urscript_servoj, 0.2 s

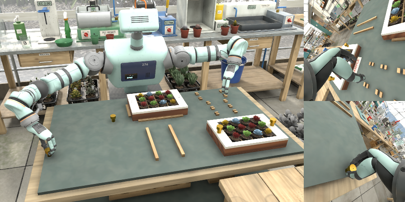R joints 63 73 -16 70 124 -96 -11, 633 -420 39, 0 -1 -100, 70 72 0, 20, tips 13 21 105, 18 54 106, 4 54 106. L joints 16 94 30 115 132 -89 25, 476 350 133, -1 0 -100, -82 57 1, 50, tips 13 -9 104, 18 -71 106, 4 -71 105. Torso joints 100. Base. Camera 1497 -203 699, -85 17 -49, 20 98 0
servoj([1.0936, 1.2679, -0.2877, 1.2252, 2.1729, -1.6833, -0.1907]) # right
rq_move(192) # right
set_thumb([0.013, 0.021, 0.105]) # right
set_index([0.018, 0.054, 0.106]) # right
set_middle([0.004, 0.054, 0.106]) # right
servoj([0.2741, 1.6479, 0.5257, 2.0054, 2.2984, -1.5545, 0.4332]) # left
rq_move(98) # left
set_thumb([0.013, -0.009, 0.104]) # left
set_index([0.018, -0.071, 0.106]) # left
set_middle([0.004, -0.071, 0.105]) # left
set_torso([0.100])
set_base([0.000, 0.000, 0.0000])

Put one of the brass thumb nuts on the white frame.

servoj([1.1067, 1.2727, -0.2910, 1.2228, 2.1811, -1.6950, -0.1813]) # right
rq_move(243) # right
set_thumb([0.014, 0.034, 0.101]) # right
set_index([0.017, 0.046, 0.103]) # right
set_middle([0.004, 0.050, 0.104]) # right
servoj([0.2736, 1.6472, 0.5270, 2.0054, 2.2987, -1.5556, 0.4335]) # left
rq_move(99) # left
set_thumb([0.013, -0.008, 0.104]) # left
